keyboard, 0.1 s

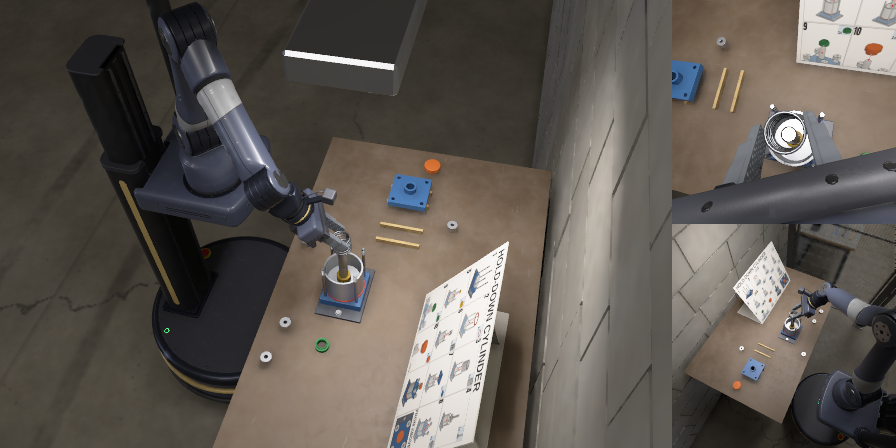R -49 1127 852, 59 80 7, 17 -4 -99, 41. Base. Camera 1345, -4 78 62, 100 5 0

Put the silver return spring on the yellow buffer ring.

> f14 x13
